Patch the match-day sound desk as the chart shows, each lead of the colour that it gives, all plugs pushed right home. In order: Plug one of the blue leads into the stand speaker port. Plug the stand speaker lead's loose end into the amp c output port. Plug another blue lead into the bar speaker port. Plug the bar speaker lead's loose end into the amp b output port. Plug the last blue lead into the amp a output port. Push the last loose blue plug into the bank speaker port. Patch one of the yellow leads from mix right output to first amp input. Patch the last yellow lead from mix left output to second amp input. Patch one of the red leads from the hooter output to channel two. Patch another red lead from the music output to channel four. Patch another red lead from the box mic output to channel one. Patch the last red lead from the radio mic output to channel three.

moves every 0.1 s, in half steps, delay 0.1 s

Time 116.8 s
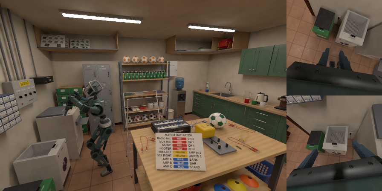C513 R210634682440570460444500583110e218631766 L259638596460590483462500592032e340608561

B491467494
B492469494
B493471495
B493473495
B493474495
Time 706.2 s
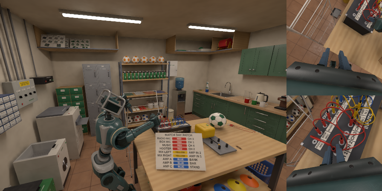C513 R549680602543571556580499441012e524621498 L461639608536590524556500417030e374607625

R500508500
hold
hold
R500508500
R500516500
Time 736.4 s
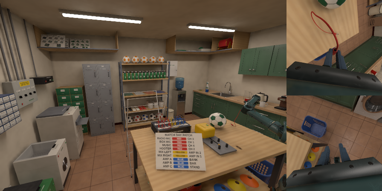C513 R940639472526590535580500440030e949601382 L833638613502589546544458579013e773612547

R499502501500498500520 L520452457498572521500e495480489
R487506510500492500500 L523456451501572521500
R472514520501484501500 L523460448502572520500
R454526538503470503500 L524464447505572517500
R436536552504458504500 L524468444505572517500
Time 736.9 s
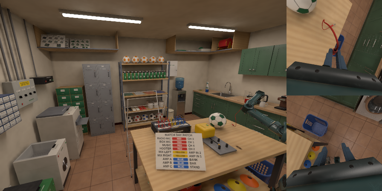C513 R936641475522590538585501447050e950602386 L838625600514590542591472531013e771609544

R425540560505450506500e510502548 L524466444508572517500
R422542563507448504500e510502554 L524466444509570516500
R419542563510448505500e509508560 L523468446511566514500
R417542564513448502500 L523470448512564513500
R417544567517446501500 L523468446515560513500
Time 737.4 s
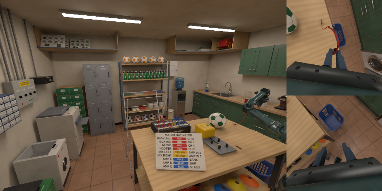C513 R915652492498588548599507492050e953603402 L845616584526589537593487465013e770607543

R416546568520446501500 L526462440518556513500e505478490
R416544565521448502500 L530456430521548513500
R419540563523452501500e498532576 L531450425524536511500
R426544561521458499500e492528576 L532444420528520509500
R433550560517468498500 L532442418529510508500
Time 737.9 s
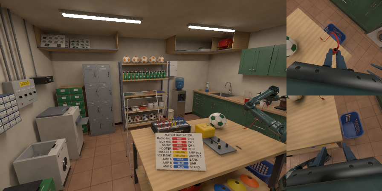C513 R892665510472578556591504541050e953612423 L852604565532585542569509428013e773598539

R447560555511480500500 L531450425527504505500
R460564548506492500500 L523460440521502502500
R475554537503498500500 L515472458516502502500
R485536525 L509482475508502500500
R495520513 L506490489
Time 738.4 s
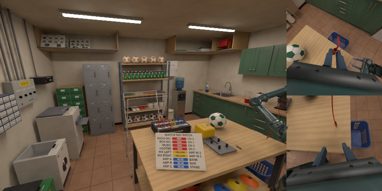C513 R880680522465575557585500553050e949620438 L859593549531576557566527430013e779588534

hold
L500500500
hold
hold
hold
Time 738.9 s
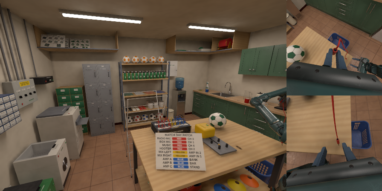C513 R879681523465574557585500552050e949620439 L859592548531576558566527430013e779588534

hold
hold
hold
hold
hold
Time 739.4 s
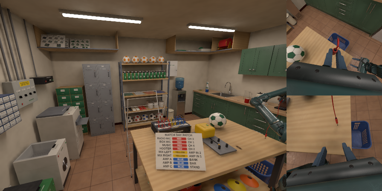C513 R879681523465574557585500552050e949620439 L859592548531576558566527430013e779588534

hold
hold
hold
hold
hold
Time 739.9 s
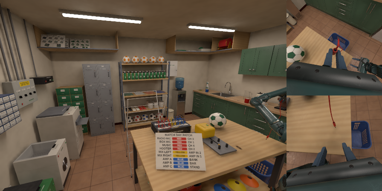C513 R879681523465574557585500552050e949620439 L859592548531576558566527430013e779588534

hold
hold
hold
hold
hold
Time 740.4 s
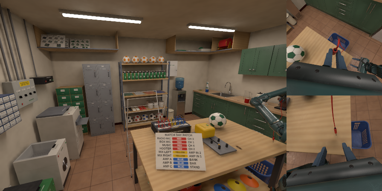C513 R879681523465574557585500552050e949620439 L859592548531576558566527430013e779588534

hold
hold
hold
hold
hold
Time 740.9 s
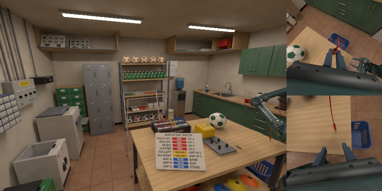C513 R879681523465574557585500552050e949620439 L859592548531576558566527430013e779588534

hold
hold
hold
hold
hold
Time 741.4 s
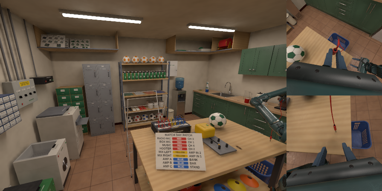C513 R879681523465574557585500552050e949620439 L859592548531576558566527430013e779588534

hold
hold
hold
R493510513499502499500
R486520526494506497500
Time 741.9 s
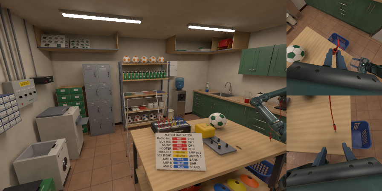C513 R879681524465574557585500552050e948621440 L859592548531576558566527430013e779588534

R478532540492512494500
R472542551490514493500
R469546557490514493500
R469544557490516493500
R469544557490516493500
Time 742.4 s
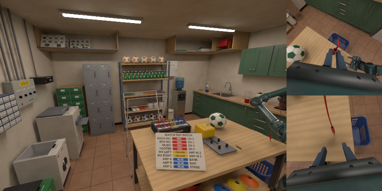C513 R872692536476581554591499542050e934624458 L859592548531576558566527430013e779588534

R469544557490514493500
R474538552493510496500
R483530543
R486524538501502499500
R489520535
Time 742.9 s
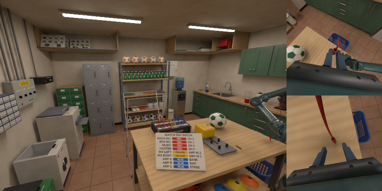C513 R865702550484585550594497534050e920632469 L859592548531576558566527430013e779588534

R491516528500500500500
R492512521
hold
hold
R500500500
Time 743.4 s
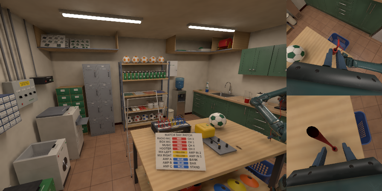C513 R863705556485585551594497534050e916635471 L859592548531576558566527430013e779588534

hold
R500500500500500500460
R500500500500500500460
R500500500500500500460
R500500500500500500462
hold
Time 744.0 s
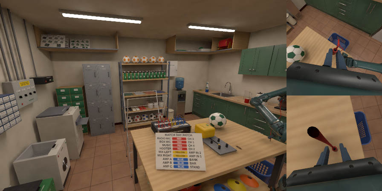C513 R863705556485585551594497534024e916635471 L859592548531576558566527430013e779588534

hold
R500500500
hold
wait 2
R503482500500508500500 L503508497500502500500
R506458497499516499500 L506518497497506497500e490508501
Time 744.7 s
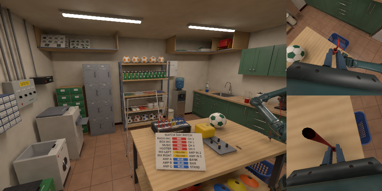C513 R863705556485585551594497533013e916634471 L859592548531576558566527429013e779588534

R512430489497528500500 L510532496495510494500
R522410479497536500500e502426487 L513544493493514493500
R532404470497538500500e508420479 L516548493493516490500
R539408460497538500500e515424469 L516546493493514490500
R550414453499536499500 L516544493493512493500
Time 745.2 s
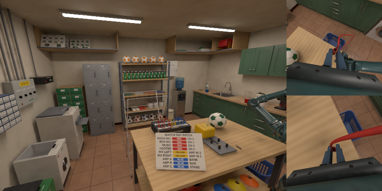C513 R869683551501586552600497504013e918616466 L863603546542576550559519421013e774596538

R555420448500534500500 L514542495493512493500
R560424444501532499500 L514540495495512494500
R561430440501530499500 L513538496495512494500
R564432437501528499500 L511534495496512493500
R567436437503526500500 L511532495496510493500
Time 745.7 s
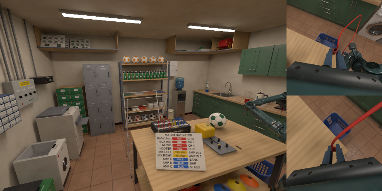C513 R885662536517585551596497473013e927600452 L867614545552575540550511414013e771604542

R567442434503524500500 L511532495495510494500
R569444433504524499500 L510530496496508496500
R570446431504524499500 L510528496497508494500
R570448431503522500500e529474420 L510528496497508494500
R573450432503520500500 L507528496496508496500
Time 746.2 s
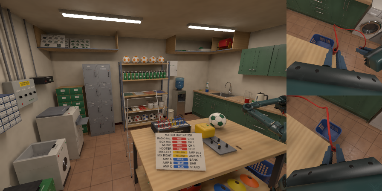C513 R904645518529582549587498451013e937592431 L870623544560573532543505410013e769610544

R573452432504520499500 L507524496496508496500
R573454429503518497500 L509524497497506494500
R573456429501514499500 L509522497499506496500
R573458429e526512407 L506522497e496504498
R573458429500502500500e523518407 L506522497
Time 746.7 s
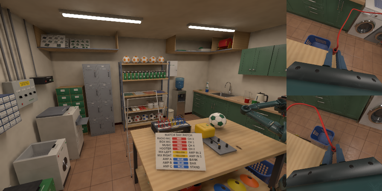C513 R924632498537580547579500438013e945592407 L872630543565572526537501407013e767614544

R571460430e520526413 L507518496
R568464436e515530423 L506518497
R552472451e509524442 L504514499
R535482467 L503508500
R516490485
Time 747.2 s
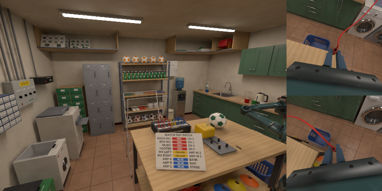C513 R941623482537580547579500438013e949599388 L873634542565572526537501407013e767614545

L500502500
R500500500 L500502500
hold
hold
hold
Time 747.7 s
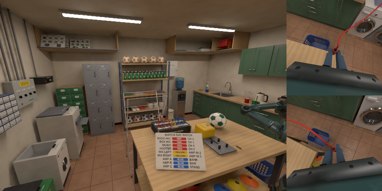C513 R942622481537580546579499438013e949599388 L873635542564572526537501407013e767614545

hold
B497500504
B490498515
B480496530
R497498497501500499500 B470495545
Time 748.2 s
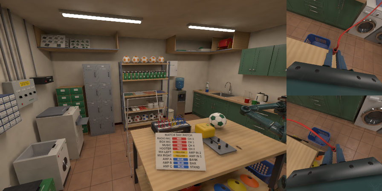C513 R938622482535581548581499442013e948599389 L866635541563572529541501409013e760614538

B462493557
B458491565
B456490568
B456491567
B459492562
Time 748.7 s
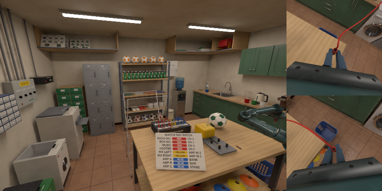C513 R911622485523580555593499463013e944599398 L827635524554572544562501421013e725614496

B465493554
B473494542
B483496528
B493499512
B499502505
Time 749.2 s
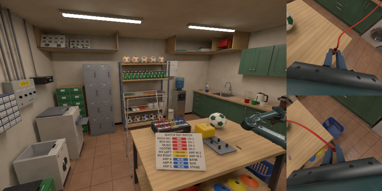C513 R896622483515580558597499476013e941599402 L808634511548572551572501431013e710614469

B499505509
B497509517
B495513525
B494517533
B493520540
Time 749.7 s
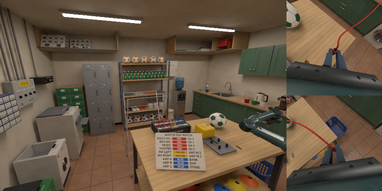C513 R883622490510580559599499484013e934599411 L793635510544572554577501437013e699614461

B491523547
R498498498 B490525552
B489528557
B488530561
B487532566
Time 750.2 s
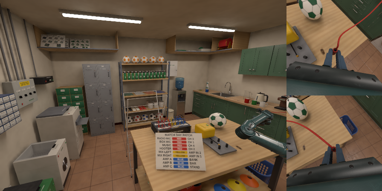C513 R847622500498580560600499504013e912599433 L754635501531572562589501454013e672614434

B487534570
B487536573
B486536574
B485536574
B485537576
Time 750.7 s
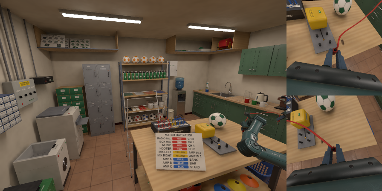C513 R795622501482580557595499532013e877599456 L706635477513572568598501480013e646614389

B485537575
B486536573
B486535571
B487534569
B488532565
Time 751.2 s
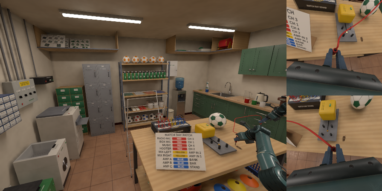C513 R745622487466580550582499557013e836599467 L666635440494572569600501508013e632614339

B489529561
B489527556
B490525551
B492522544
B494519538
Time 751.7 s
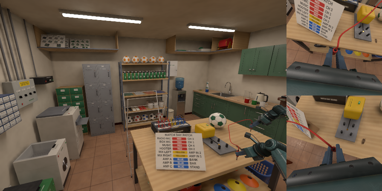C513 R711622469457580542569499573012e805599468 L644635406479572567596501529013e632614300

B495515531
B496512524
B497508516
B499504508
hold
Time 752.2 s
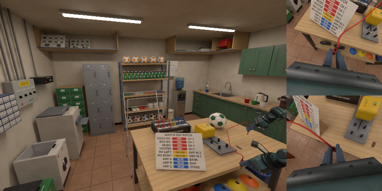C513 R700622460454580538562499578012e793599466 L638635391474572565593501536013e634614285

B501501500
B502503500
B504506500
B506507500
B507509500
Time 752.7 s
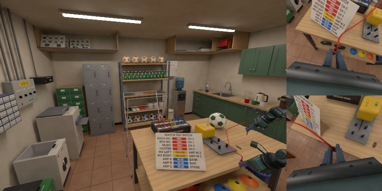C513 R697622460454580538562499578012e790599466 L635635391474572565593501536013e632614285

B508510500
B510512500
B511513500
B512515500
B513517500
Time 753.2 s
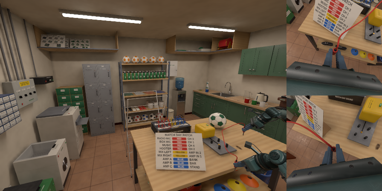C513 R688622459454580538562499578012e781599465 L626635390474572565593501536013e623614284

B515518500
B516519500
B518521500
B519523499
B519524499
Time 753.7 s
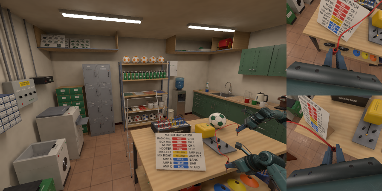C513 R674622457454580538562499578012e767599463 L612635389474572565593501536013e608614282

L500500500 B520525500
B522526500
B523528500
B524529500
B525530500
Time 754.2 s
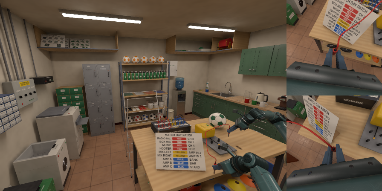C513 R655622455454580538562499578012e748599461 L593635386474572565593501536013e589614280

B525531500
B526533499
B528534499
B528534500
B529535500
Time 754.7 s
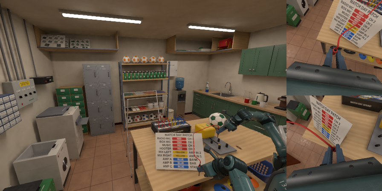C513 R632622452454580538563499578012e725599458 L569635384474572565593501536013e566614277

B529536500
B530536500
B531537500
B531538499
B531538499
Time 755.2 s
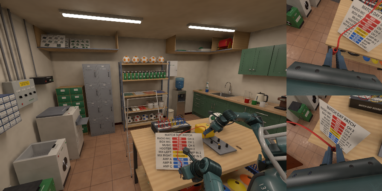C513 R605622449454580538563499578012e699599455 L543635381474572565593501536013e539614274

B532539500
B532540500
B533540500
B533539500
B533540500
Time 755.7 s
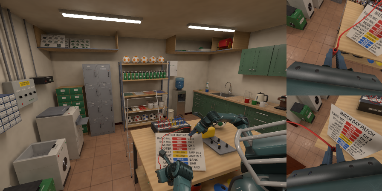C513 R577622445454580538563499578012e670599451 L515635378474572565593501536013e511614271

B533541499
B533541499
B533540500
B533540500
B533539500
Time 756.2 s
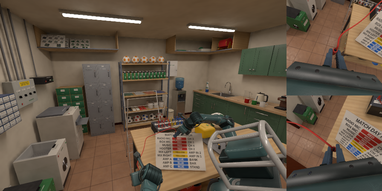C513 R549622442454580538563499578012e642599448 L486635374474572565593501536013e482614268

B533539499
B532539499
B531539500
B531539500
B531538500
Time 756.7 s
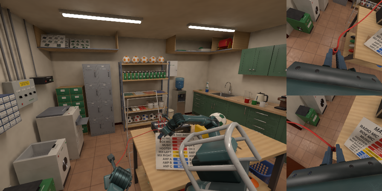C513 R521622439454580538563499578012e614599445 L459635371474572565593501536013e454614265

B531538500
B531537500
B530536499
B529535499
B528534500
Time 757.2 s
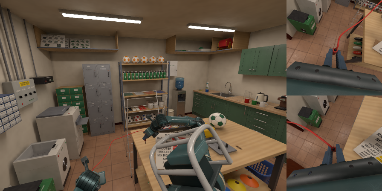C513 R495622436454580538563499578012e588599442 L432635369475572565594501535013e428614262

B527533500
B526532500
B525531500
B525530500
B524529499
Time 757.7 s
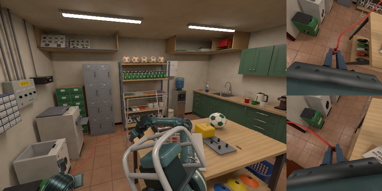C513 R472622434454580538563499578012e565599439 L410635366475572565593501535013e405614260

B523528499
B522527500
B520525500
B519524500
B518522500
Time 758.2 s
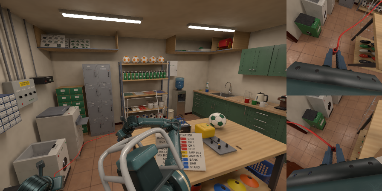C513 R454622431454580538563499577012e547599437 L391635364475572565594501535013e387614258

B518521500
B516519500
B515518500
B513517500
B512515500
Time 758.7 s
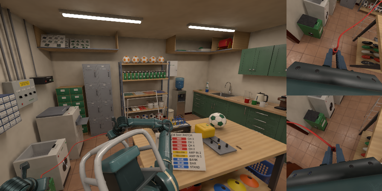C513 R440622430454580538563499577012e533599435 L377635362475572565594501535013e373614256

B511513500
B510511499
B508510499
B507508500
B505507500
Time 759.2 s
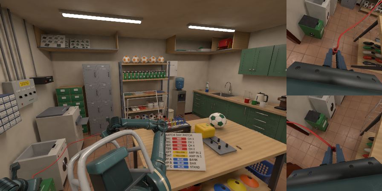C513 R432622429454580538563499577012e525599434 L370635362475572565594501535013e365614256

B504505500
B503503500
hold
hold
hold
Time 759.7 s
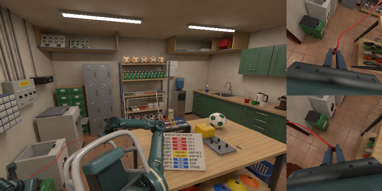C513 R430622429454580538563499577012e524599434 L368635362475572565594501535013e363614255

hold
hold
B501500499
B509500492
B521500481
B533500470
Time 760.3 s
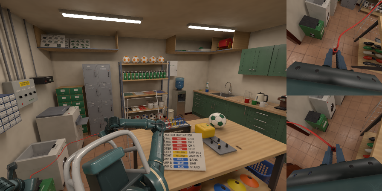C513 R431622431454580540565499576012e524599436 L367634365476571566594501534013e358614262

B544500460
B553499452
B559498446
B561498444
B561498444
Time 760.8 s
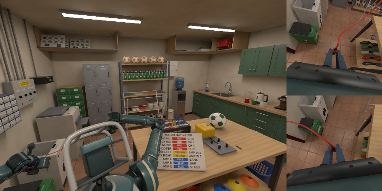C513 R432622459462580547577499564013e525599447 L358635404488572568599501517013e330614307

B559498446
B555498450
B546499457
B537499465
B525500477
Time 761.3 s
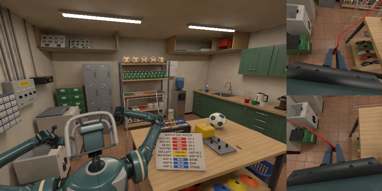C513 R440622488472580553588499548013e529599458 L356635449501572569600501498013e312614354

B512500489
B504501495
B506503491
B514505482
B522507473
